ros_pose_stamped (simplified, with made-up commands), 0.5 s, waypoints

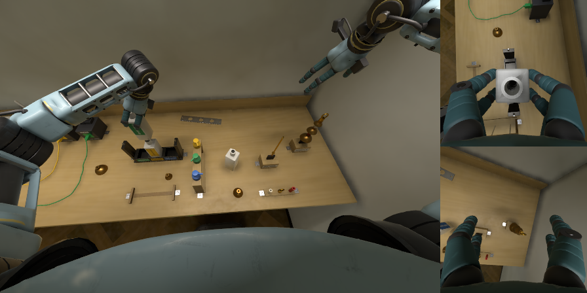R 541 -379 406, 41 -12 -90, 22 -95 23, 112, tips 19 -66 131, 19 66 131, -19 66 131, -19 -66 131. L 522 283 280, 5 50 -87, 100 -10 0, 44, tips 19 28 130, 19 -32 131, -19 -31 131, -19 29 131. Base. Camera 123 -6 692, 53 -4 -85, -7 -100 0
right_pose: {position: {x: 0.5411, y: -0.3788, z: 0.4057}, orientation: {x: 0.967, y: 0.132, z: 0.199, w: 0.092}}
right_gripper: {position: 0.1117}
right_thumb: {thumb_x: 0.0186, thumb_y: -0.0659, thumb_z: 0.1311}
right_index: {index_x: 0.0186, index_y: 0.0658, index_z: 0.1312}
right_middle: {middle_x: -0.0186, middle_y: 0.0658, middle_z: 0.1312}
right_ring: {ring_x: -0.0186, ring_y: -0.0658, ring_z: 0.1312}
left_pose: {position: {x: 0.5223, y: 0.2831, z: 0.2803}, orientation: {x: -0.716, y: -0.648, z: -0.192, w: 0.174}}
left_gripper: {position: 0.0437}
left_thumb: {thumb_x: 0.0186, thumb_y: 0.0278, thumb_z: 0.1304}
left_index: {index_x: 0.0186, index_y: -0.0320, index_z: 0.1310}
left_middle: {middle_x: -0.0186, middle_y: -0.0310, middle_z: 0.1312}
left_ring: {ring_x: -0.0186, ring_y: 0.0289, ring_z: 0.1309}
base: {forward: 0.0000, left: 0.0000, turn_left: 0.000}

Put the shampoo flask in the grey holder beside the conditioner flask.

right_pose: {position: {x: 0.5410, y: -0.3787, z: 0.4057}, orientation: {x: 0.967, y: 0.132, z: 0.199, w: 0.092}}
right_thumb: {thumb_x: 0.0186, thumb_y: -0.0658, thumb_z: 0.1312}
right_index: {index_x: 0.0186, index_y: 0.0657, index_z: 0.1312}
right_middle: {middle_x: -0.0186, middle_y: 0.0657, middle_z: 0.1312}
right_ring: {ring_x: -0.0186, ring_y: -0.0657, ring_z: 0.1312}
left_pose: {position: {x: 0.5154, y: 0.3292, z: 0.2653}, orientation: {x: -0.693, y: -0.673, z: -0.183, w: 0.184}}
left_gripper: {position: 0.0289}
left_thumb: {thumb_x: 0.0186, thumb_y: 0.0098, thumb_z: 0.1254}
left_index: {index_x: 0.0186, index_y: -0.0009, index_z: 0.1210}
left_middle: {middle_x: -0.0186, middle_y: -0.0006, middle_z: 0.1207}
left_ring: {ring_x: -0.0186, ring_y: 0.0000, ring_z: 0.1203}
